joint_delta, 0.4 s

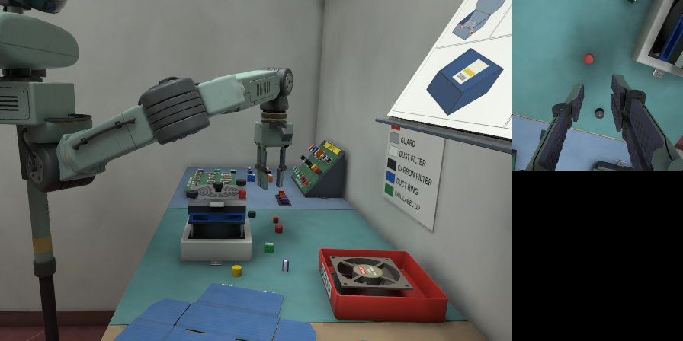R joints 41 111 -79 99 -67 98 133, 699 101 133, 0 0 -100, -95 -31 0, 34. Torso joints 566. Base. Camera 592 -880 366, 7 98 -21, 100 -6 3

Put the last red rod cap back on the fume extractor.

R416456433470444449468500 B500500500
